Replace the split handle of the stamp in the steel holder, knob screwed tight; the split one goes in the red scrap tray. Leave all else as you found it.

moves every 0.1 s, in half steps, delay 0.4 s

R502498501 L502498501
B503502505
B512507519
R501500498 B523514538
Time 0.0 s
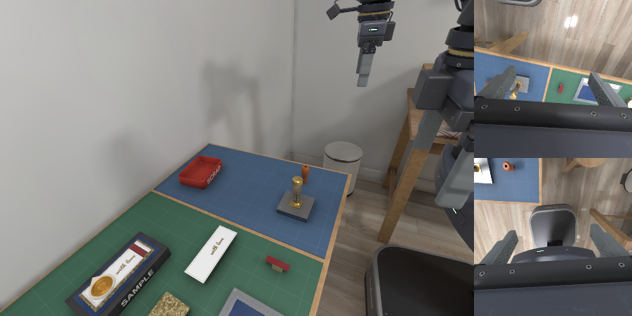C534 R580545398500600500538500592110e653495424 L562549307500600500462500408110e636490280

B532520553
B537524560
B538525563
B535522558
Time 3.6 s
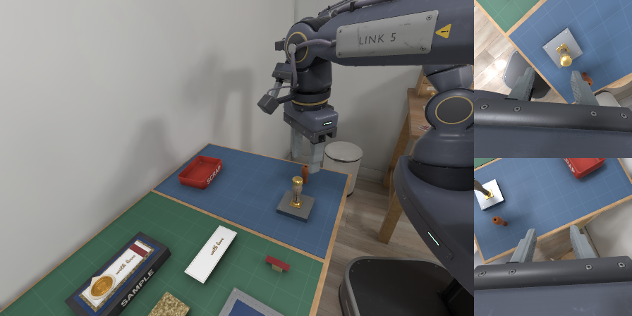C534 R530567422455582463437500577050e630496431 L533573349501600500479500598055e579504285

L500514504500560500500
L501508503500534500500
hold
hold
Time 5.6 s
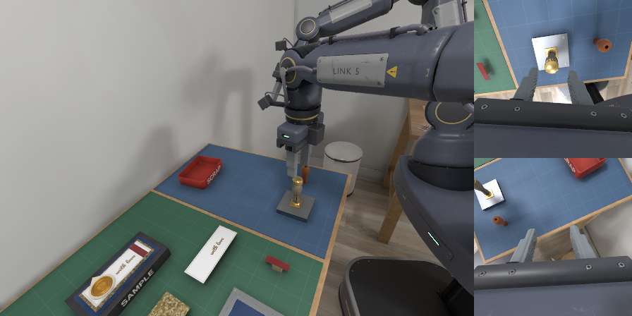C534 R531567422455582463437500577050e631495431 L532582355500600500569500572038e569513286

L501518498
hold
hold
L503498499502500501476
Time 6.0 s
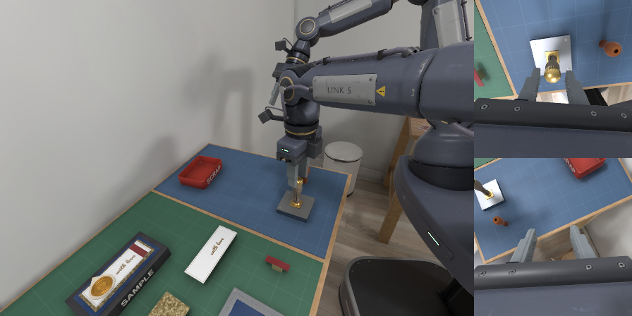C534 R530567422455582463437500577050e630495431 L532590354500600500569500572037e567516286

hold
hold
hold
hold
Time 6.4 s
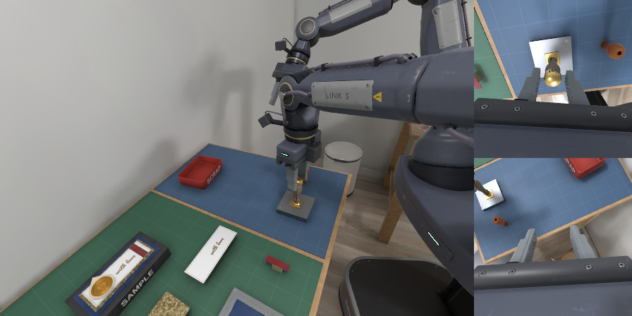C534 R530567422455582463437500577050e630495431 L532592354500600500569500572037e566517286

hold
hold
hold
L502498496500452500500
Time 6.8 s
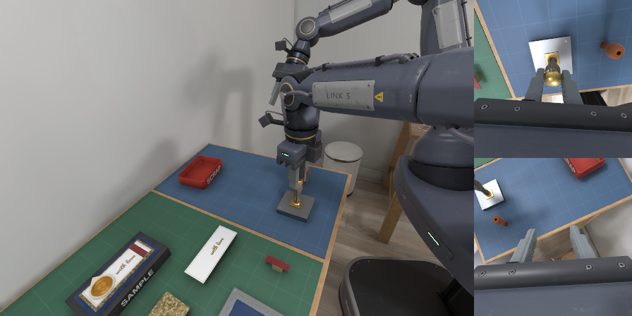C534 R530567422455582463437500577050e630495431 L532592354500600501569499572025e566516286

L502498496500404500500
L501498498497384501500
L503498499497380501500
L501498498498380499500
L502498496500380500500
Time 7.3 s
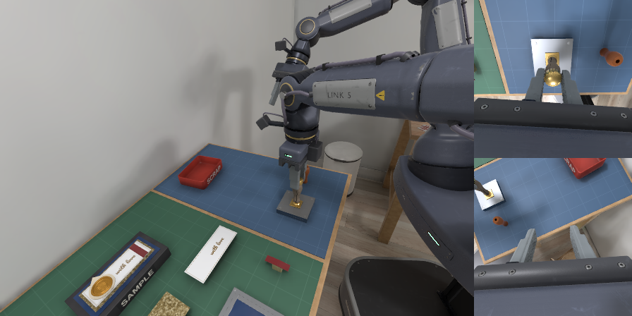C534 R530567422455582463437500577050e630495431 L532592354500600501551499586024e567516286

L502498496500380500500
L504498497498382499500
L504498497498378499500
L504498497498380499500
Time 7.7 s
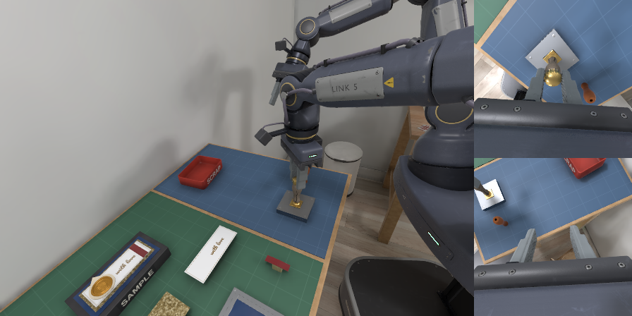C534 R530567422455582463437500577050e630495431 L532592355500600501467499594024e571511290

L504498497499380497500
L504498497499378497500
L503498499500380500500
L503498499500380500500
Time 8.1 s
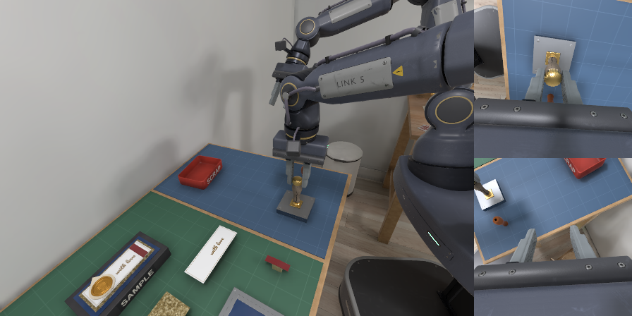C534 R530567422455582463437500577050e630495431 L532592354499600500407499536024e575507294

L503498499501380498500
L503498499501382498500
L503498499500378500500
L503498499500382500500
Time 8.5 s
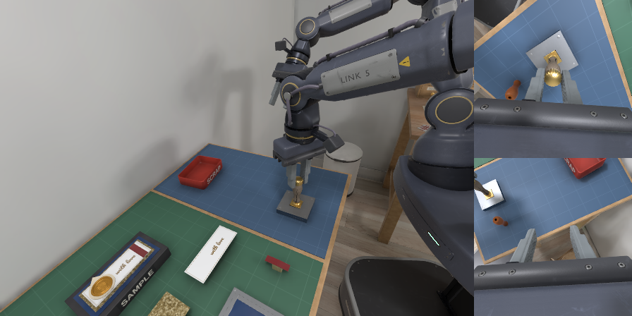C534 R530567422455582463437500577050e630495431 L532592354499600500413499451024e579503299

L503498499500382500500
L503498499502378501500
L501498498502382501500
L501498498500380500500
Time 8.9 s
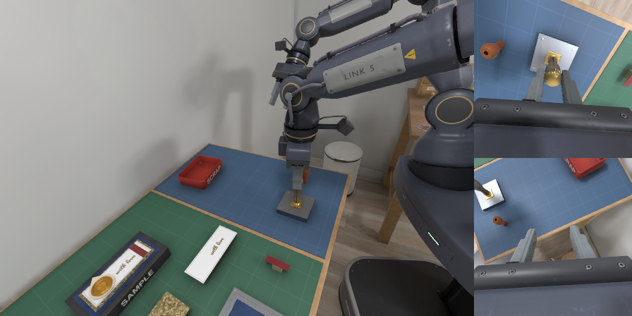C534 R530567422455582463437500577050e630495431 L532592354500600499481499402024e583501305

L501498498500378500500
L503498499500378500500
L504498497500382500500e518500524
L504498497500380500500
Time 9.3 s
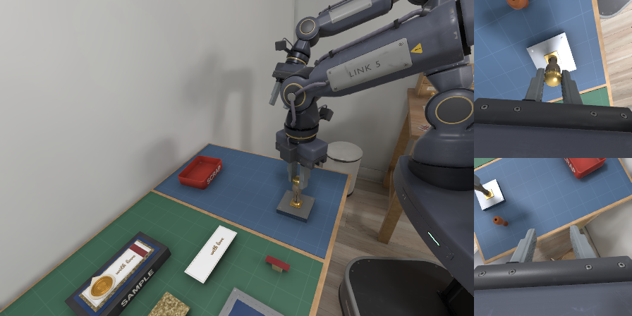C534 R530567422455582463437500577050e630495431 L532592354500600500563500422024e588500310

L502498496500380500500
L503498499500382500500
L503498499500382500500
L504498497498388499510e531514561
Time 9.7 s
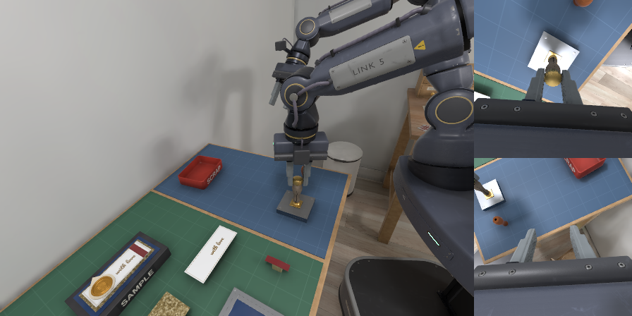C534 R530568422455582463437500577050e630496431 L532592354500600500600500499024e592499317

L502498496500432500500
L501498498500472500500
hold
hold
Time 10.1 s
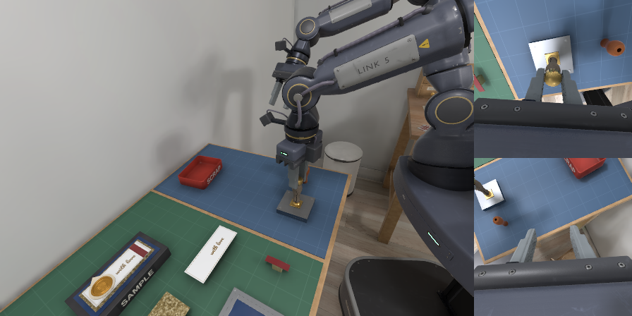C534 R530567422455582463437500577050e630496431 L532592354500600501566500575024e596500324

hold
hold
hold
hold
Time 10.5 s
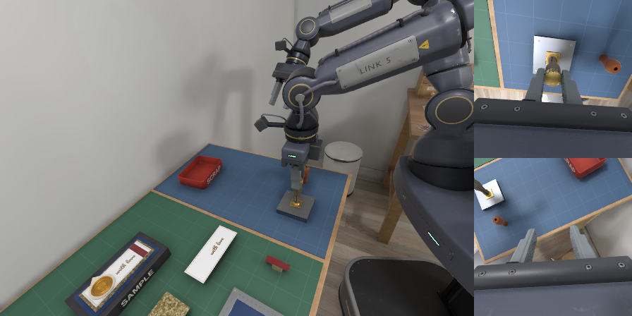C534 R530567422455582463437500577050e630496431 L532592354500600500548500588024e599501330

hold
L503500499500548500500e503502508
L503500499500596500500
L503498499500618500500
L500498496502620501500
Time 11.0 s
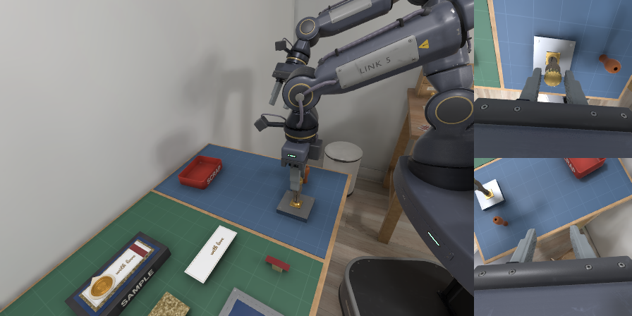C534 R530567422455582463437500577050e630496431 L532592354500600500548500588034e599501330

L501498498502620501500
L501498498500618500500
L501498498500620500500
L502498496500618500500
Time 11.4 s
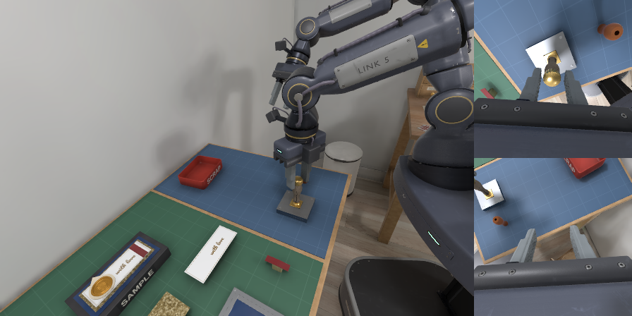C534 R530567422455582463437500577050e630495431 L532592355500600500592500539034e598501327

L504498497500618500500
L503498499500622500500
L501500498500620500500
L501498498500618500500
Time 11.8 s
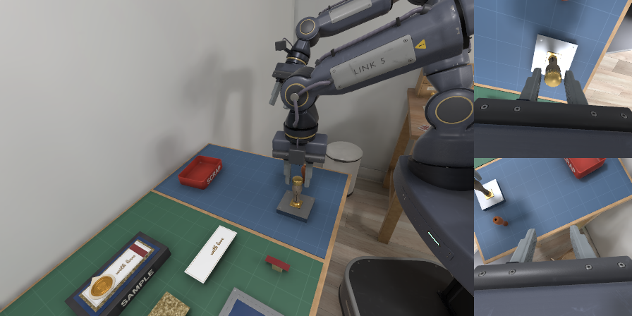C534 R530567422455582463437500577050e630495431 L532592354500600500589500455034e593499319

L502498496500620500500
L504498497501620498500
L504500497501618498500
L501500498500620500500
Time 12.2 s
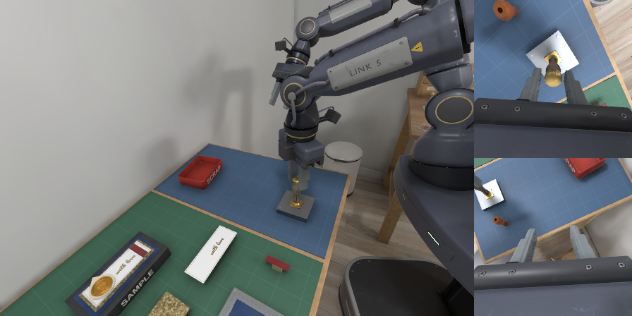C534 R530567422455582463437500577050e630495431 L532592354500600500523500403034e589499312

L501498498500620500500
L501498498500618500500
L501498498502620501500
L503500499502620501500
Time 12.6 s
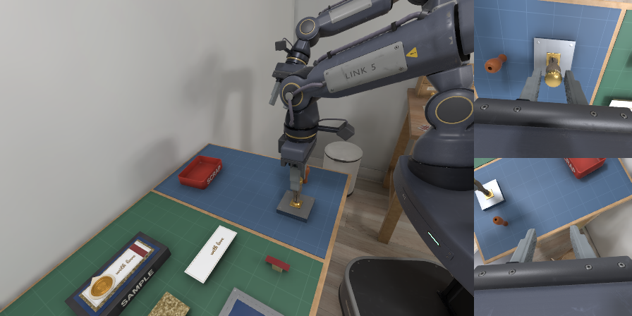C534 R530567422455582463437500577050e630495431 L532592354500600500440500420034e584501306

L503498499500620500500
L501500498500622500500
L501500498500618500500
L501500498500618500500
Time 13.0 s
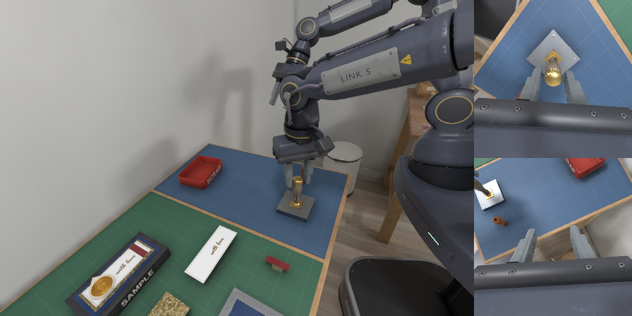C534 R530567422455582463437500577050e630495431 L532592354500600500400500494034e580503300

L503498499500620500500
L503498499500618500500
L503498499502620501500
L502500496500618500500
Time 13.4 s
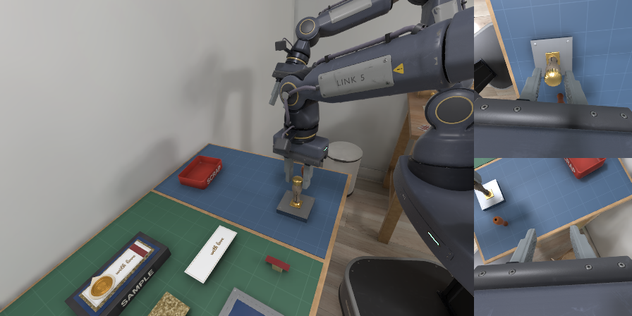C534 R530567422455582463437500577050e630495431 L532592354500600500432500573034e576506295

L502500496500618500500
L501498498500610500479
L501498498500572500500
L503498499500526500500
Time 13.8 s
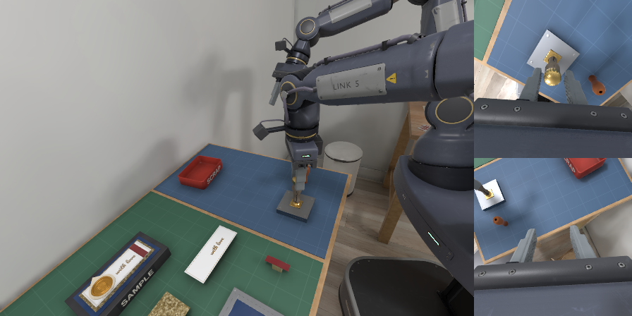C534 R530567422455582463437500577050e630495431 L532592354500600500512500599034e572509291

hold
L503498499
hold
hold
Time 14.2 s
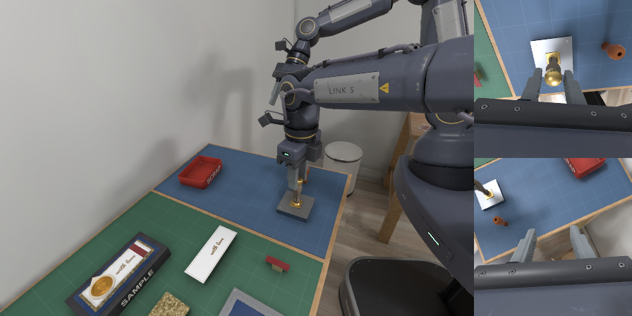C534 R530567422455582463437500577050e630495431 L532592354500600500569500573026e569513288

hold
L503498499502452501500
L503498499502404501500
L503498499500382500500
L502498501501380498500
L501498498501380498500
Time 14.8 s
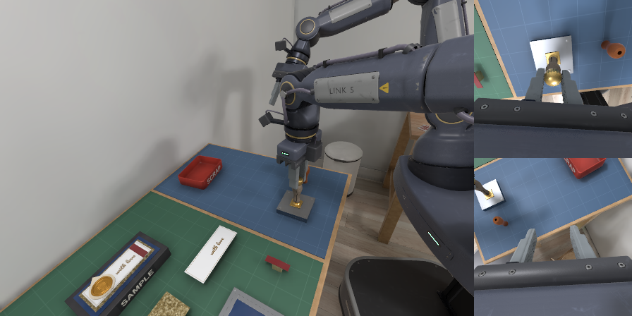C534 R530567422455582463437500577050e630495431 L532592354500600500567500574024e569513288

L501498498502380501500
L503498499499380502500
L503498499500378500500
L501498498500382500500
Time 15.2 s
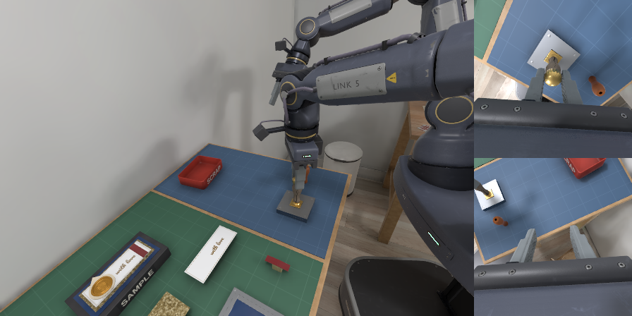C534 R530567422455582463437500577050e630495431 L532592354500600500488500599024e572509291

L501498498500382500500
L501498498500380500500
L502498496500382500500
L504498497500382500500
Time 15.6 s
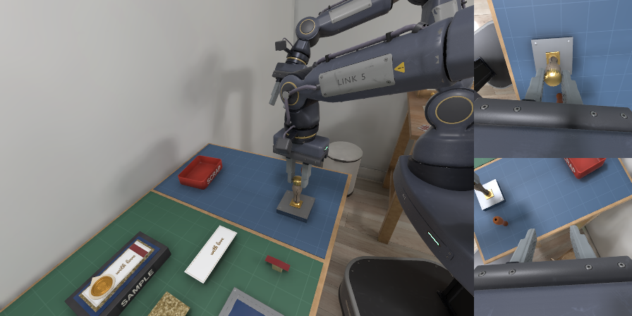C534 R530567422455582463437500577050e630495431 L532592354500600500416500555024e576506296

L504498497498380499500
L504498497498380499500
L503498499498380499500
L503498499500380500500
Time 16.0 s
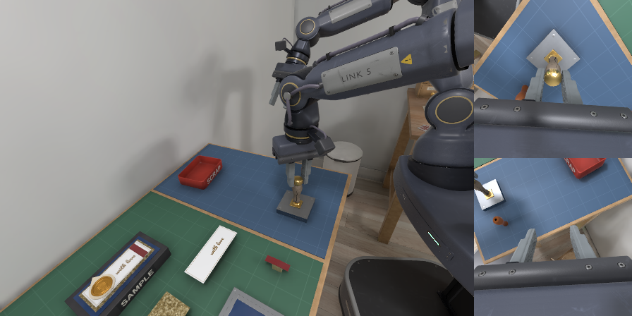C534 R530567422455582463437500577050e630495431 L532592354500600501404500472024e580503300

L501498498500380500500
L502500496500380500500
L502498496500380500500
L504498497500382500500
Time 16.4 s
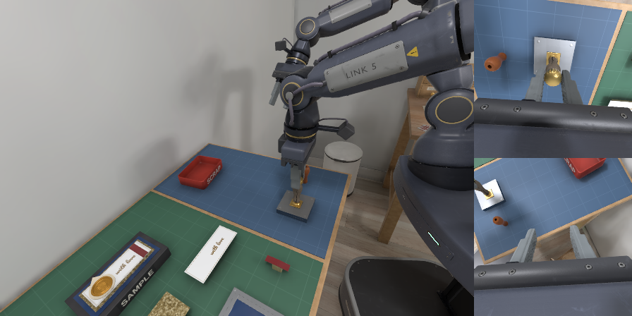C534 R530567422455582463437500577050e630495431 L532591354500600500460500408024e585501306

L503498499498380499500
L503498499498380499500
L504500497500382500500
L504500497500380500500
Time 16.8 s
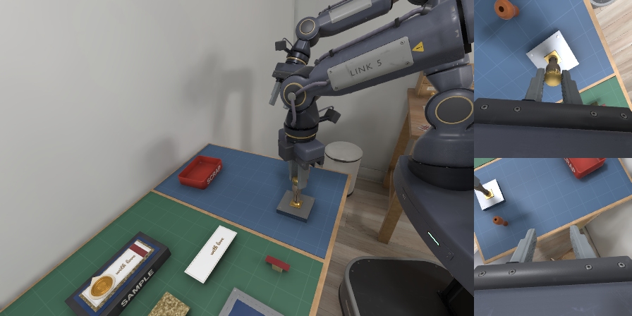C534 R530567422455582463437500577050e630495431 L532591354500600501545500411024e589499312

L502500496500382500500
L502498496499382497500
L504498497499380497500
L503498499500382500500
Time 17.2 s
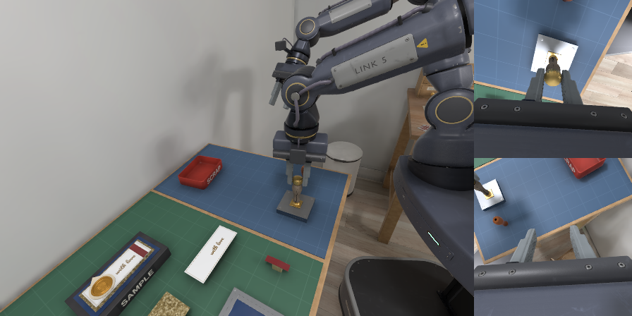C534 R530567422455582463437500577050e630495431 L532591354500600501598501478024e593499319

L503500499500388500510e525516549
L503498499500430500500
hold
hold
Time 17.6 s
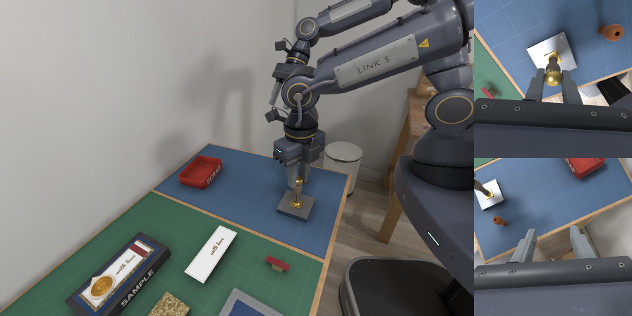C534 R530567422455582463437500577050e630495431 L532591354500600500580500560024e597500326

L500500496
L501500498500500500500
hold
hold
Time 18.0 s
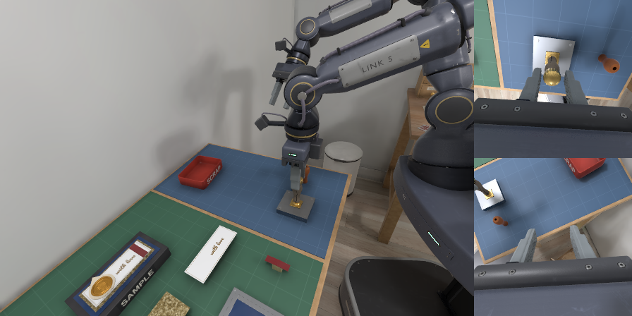C534 R530567422455582463437500577050e630495431 L532591355500600500548500588034e601502333

L502498496
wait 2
L501498498500548500500
L501498498500598500500
L501498498500618500500
L504498497500620500500
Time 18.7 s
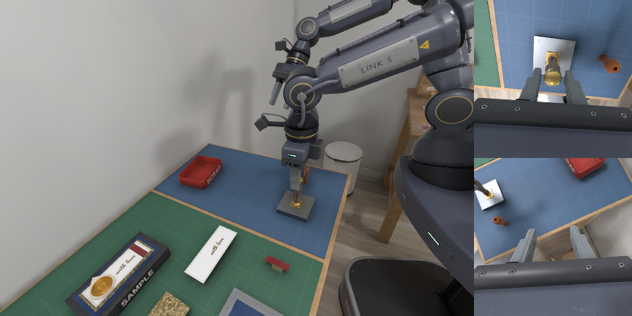C534 R530567422455582463437500577050e630495431 L532591354500600500548500588034e601502333

L503500499500622500500
L501500498500618500500
L501498498503618499500
L502498496501618498500
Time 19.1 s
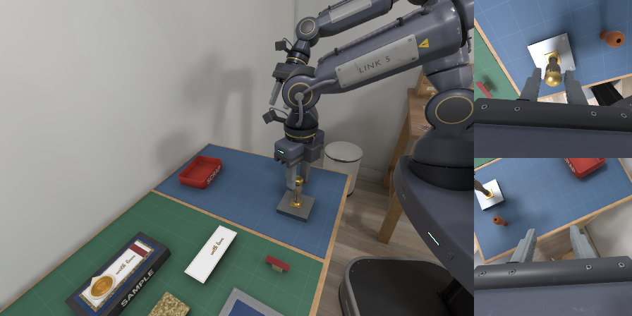C534 R530567422455582463437500577050e630495431 L532591354500600500587500550034e598501328

L502498496500620500500
L503498499500618500500
L503498499500620500500
L501498498500618500500
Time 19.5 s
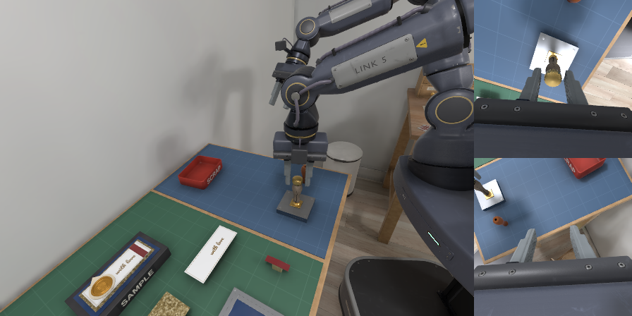C534 R530567422455582463437500577050e630495431 L532591355500600500594500465034e594499320

L502500496500620500500
L502500496500618500500
L503498499501618498500
L503498499501618498500
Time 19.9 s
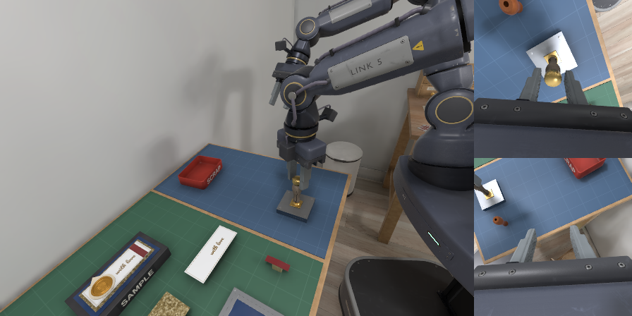C534 R530567422455582463437500577050e630495431 L532591354500600499533499406034e589499313

L501498498500620500500
L501500498500620500500
L501500498500620500500
L501500498502620501500
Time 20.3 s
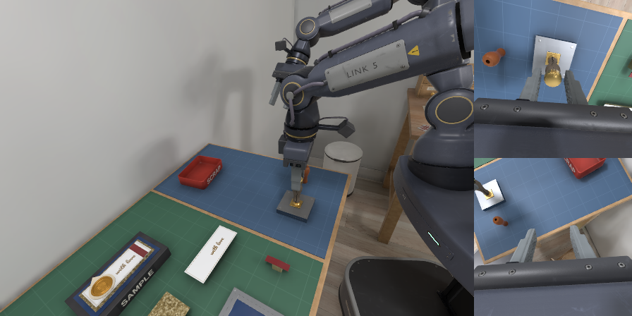C534 R530567422455582463437500577050e630495431 L532591354500600499449500414034e585501306

L504498497502620501500
L504498497500618500500
L501498498500618500500
L500498500500620500500e483514485
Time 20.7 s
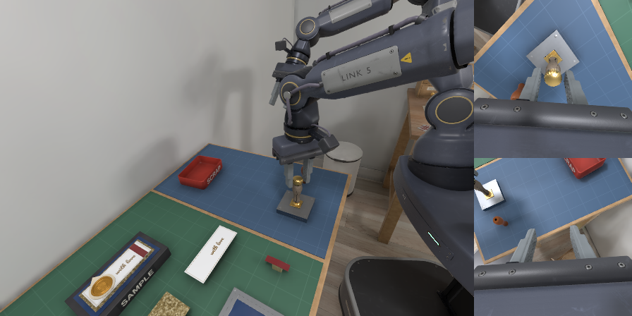C534 R530567422455582463437500577050e630495431 L532591354500600499401500484034e580503301

L501500498500622500500
L503500499500618500500
L502500496500618500500
L501498498500618500500
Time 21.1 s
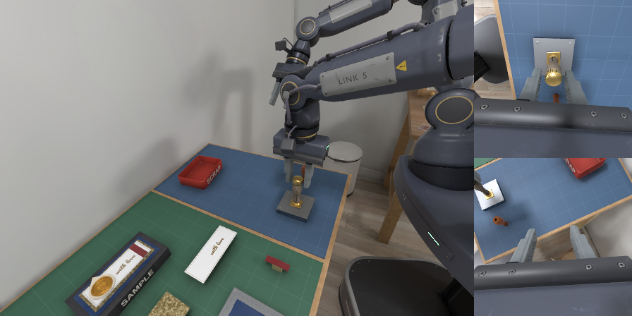C534 R530567422455582463437500577050e630495431 L532591354500600500424500565034e576506296

L503498499500618500500
L503498499502612501478
L504500497502572501500
L501500498500528500500
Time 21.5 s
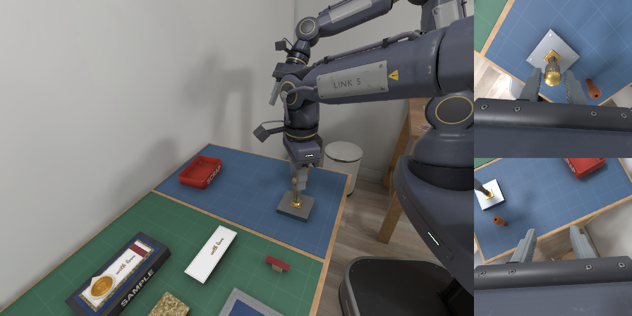C534 R530567422455582463437500577050e630495431 L532591354500600500502500600034e573509292

hold
hold
hold
hold
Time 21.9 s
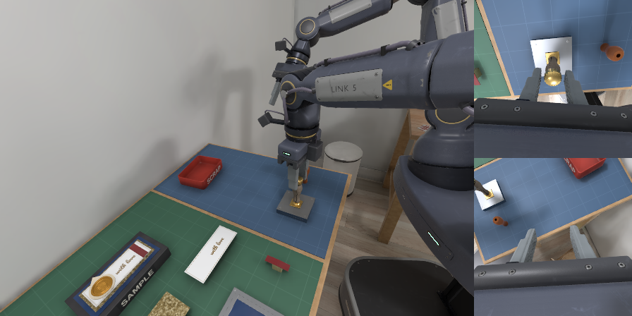C534 R530567422455582463437500577050e630495431 L532591354500600500568500574032e570512288

hold
L501498498500450500500
L501498498500402500500
L503498499500382500500
L503498499499382502500
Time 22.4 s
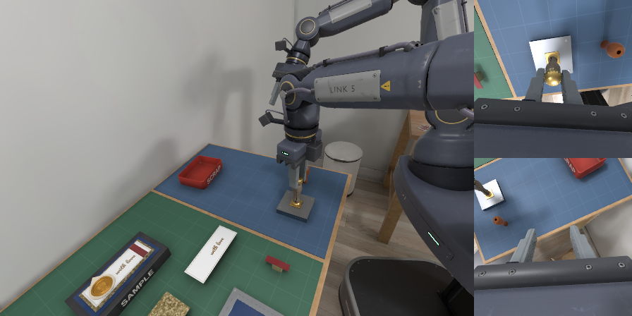C534 R530567422455582463437500577050e630495431 L532591354500600500570500572024e569512289

L503498499499380502500
L501498498500380500500
L501498498500382500500
L502498496500380500500
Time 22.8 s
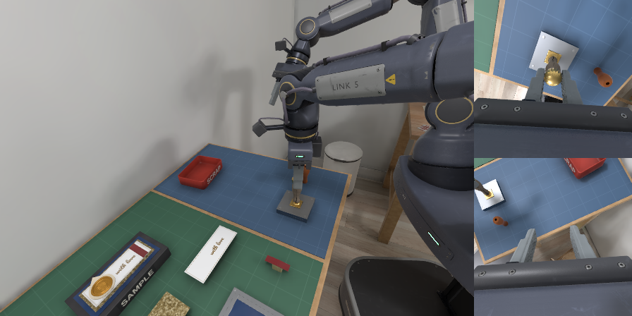C534 R530567422455582463437500577050e630495431 L532591354500600500510500599024e572510291

L504498497500380500500
L504498497498382499500
L503498499498382499500
L504498497498380499500
